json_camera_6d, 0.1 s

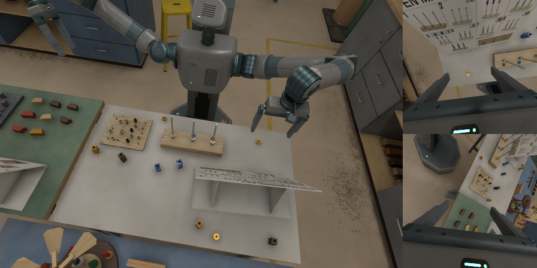R -571 -360 905, 25 77 58, 19 55 -81, 128. L 266 -11 812, -7 52 85, -99 -16 2, 128. Base. Camera 1756, 7 -52 -85
{"right": {"position": [-0.571, -0.360, 0.905], "rotation": [0.948, -0.317, 0.009, 0.192, 0.551, -0.813], "gripper": 0.128}, "left": {"position": [0.266, -0.011, 0.812], "rotation": [-0.147, 0.841, -0.520, -0.987, -0.160, 0.020], "gripper": 0.128}, "base": [0.000, 0.000, 0.000]}

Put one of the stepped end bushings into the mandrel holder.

{"right": {"position": [-0.566, -0.328, 0.926], "rotation": [0.944, -0.254, -0.211, -0.030, 0.571, -0.821], "gripper": 0.128}, "left": {"position": [0.266, -0.011, 0.812], "rotation": [-0.147, 0.841, -0.520, -0.987, -0.160, 0.020], "gripper": 0.128}, "base": [0.000, 0.000, 0.000]}
